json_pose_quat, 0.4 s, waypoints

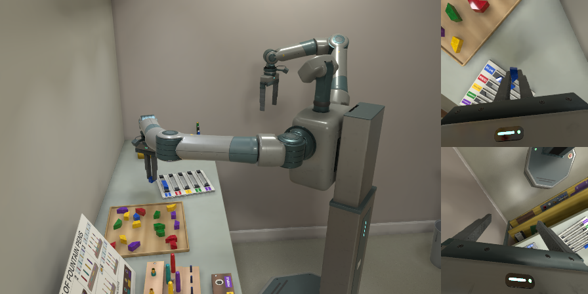R 469 -359 304, 0 0 -100, 0 100 0, 128. L 713 299 82, 0 0 -100, 99 16 0, 19. Base. Camera -452 1459 886, 52 -77 -38, -83 -56 0
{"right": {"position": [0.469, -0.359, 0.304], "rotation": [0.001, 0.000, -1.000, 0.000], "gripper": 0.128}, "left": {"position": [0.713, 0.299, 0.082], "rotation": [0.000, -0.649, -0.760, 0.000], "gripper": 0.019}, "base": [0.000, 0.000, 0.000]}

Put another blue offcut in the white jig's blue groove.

{"right": {"position": [0.470, -0.359, 0.304], "rotation": [0.001, 0.000, -1.000, -0.001]}, "left": {"position": [0.720, 0.231, 0.079], "rotation": [0.002, -0.435, -0.900, 0.004], "gripper": 0.000}}
